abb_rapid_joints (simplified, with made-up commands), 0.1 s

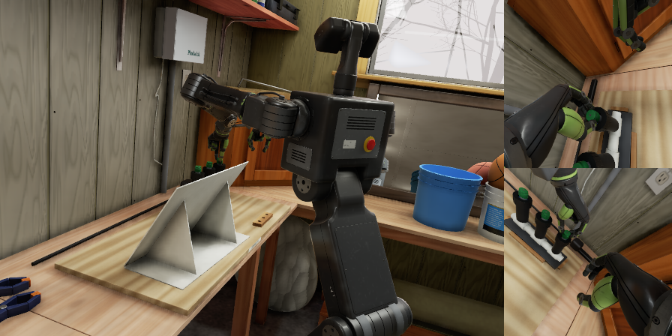R joints 79 38 -77 84 82 -58 -1, 584 -126 250, 0 0 -100, 71 71 0, 36, tips 15 21 125, 24 72 126, 6 72 125, -10 40 66, -21 39 59. L joints 99 21 -117 82 66 -43 61, 608 55 203, 3 0 -100, -95 30 -3, 15, tips 16 -32 123, 25 -63 125, 7 -62 124, -10 -43 56, -22 -42 51. Torso joints 458. Base. Camera -830 901 584, 79 -56 -24, -55 -83 12
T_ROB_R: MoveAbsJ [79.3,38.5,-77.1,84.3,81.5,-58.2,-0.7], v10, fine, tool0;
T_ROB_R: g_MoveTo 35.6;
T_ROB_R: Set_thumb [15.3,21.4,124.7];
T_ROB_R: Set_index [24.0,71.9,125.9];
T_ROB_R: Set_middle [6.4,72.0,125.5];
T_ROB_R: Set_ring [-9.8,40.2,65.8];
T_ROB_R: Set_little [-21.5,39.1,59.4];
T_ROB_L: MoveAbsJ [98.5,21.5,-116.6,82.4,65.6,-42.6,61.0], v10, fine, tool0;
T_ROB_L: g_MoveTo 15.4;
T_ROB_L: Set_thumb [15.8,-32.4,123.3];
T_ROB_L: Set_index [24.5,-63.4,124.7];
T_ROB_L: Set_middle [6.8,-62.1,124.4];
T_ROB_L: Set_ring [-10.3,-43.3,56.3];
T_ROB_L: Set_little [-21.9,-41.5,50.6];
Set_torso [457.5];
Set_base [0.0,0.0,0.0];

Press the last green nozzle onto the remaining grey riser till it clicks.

T_ROB_R: MoveAbsJ [79.4,38.6,-77.1,84.6,81.4,-58.3,-0.5], v20, fine, tool0;
T_ROB_R: g_MoveTo 35.3;
T_ROB_R: Set_thumb [15.4,21.2,124.7];
T_ROB_R: Set_index [24.0,72.0,125.9];
T_ROB_R: Set_middle [6.4,71.6,125.4];
T_ROB_R: Set_ring [-9.8,40.2,65.9];
T_ROB_R: Set_little [-21.3,39.2,59.4];
T_ROB_L: MoveAbsJ [98.5,21.3,-116.5,82.2,66.4,-42.9,60.1], v20, fine, tool0;
T_ROB_L: g_MoveTo 1.7;
T_ROB_L: Set_thumb [15.8,-35.9,122.3];
T_ROB_L: Set_index [23.9,-61.9,124.2];
T_ROB_L: Set_middle [6.7,-60.7,123.9];
T_ROB_L: Set_ring [-10.4,-43.5,56.1];
T_ROB_L: Set_little [-21.6,-41.5,50.5];
Set_base [0.1,-0.1,0.0];
